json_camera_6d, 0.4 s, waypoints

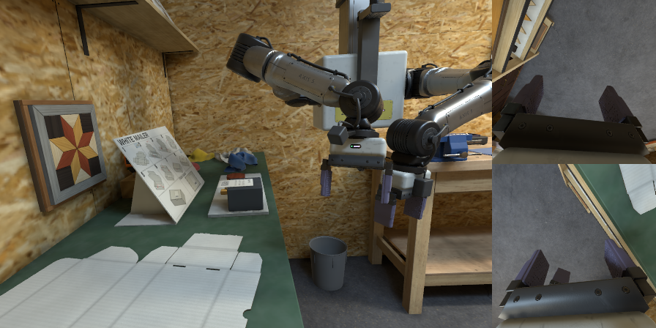R 205 56 508, -10 99 -4, -86 -7 51, 94. L 337 113 589, -4 98 22, 88 -7 46, 94. Base. Camera 343, -6 -97 -22
{"right": {"position": [0.205, 0.056, 0.508], "rotation": [-0.502, -0.090, -0.860, -0.859, -0.067, 0.508], "gripper": 0.094}, "left": {"position": [0.337, 0.113, 0.589], "rotation": [-0.464, -0.210, 0.860, 0.885, -0.070, 0.460], "gripper": 0.094}, "base": [0.000, 0.000, 0.000]}

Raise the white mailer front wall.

{"right": {"position": [0.205, 0.056, 0.507], "rotation": [-0.502, -0.090, -0.860, -0.859, -0.066, 0.508], "gripper": 0.094}, "left": {"position": [0.336, 0.124, 0.556], "rotation": [-0.049, -0.112, 0.992, 0.997, 0.061, 0.056], "gripper": 0.094}, "base": [0.000, 0.000, 0.000]}
